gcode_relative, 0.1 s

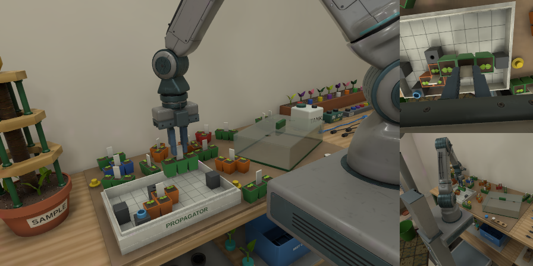R 433 280 939, 2 0 -100, -3 -100 -1, 19. Camera -148 527 1206, 83 -45 -34, -50 -86 -7

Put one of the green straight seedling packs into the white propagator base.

G91 G1 X-15.7 Y4.1 Z-4.0 A-0.2 B0.0 C0.3 S17.0
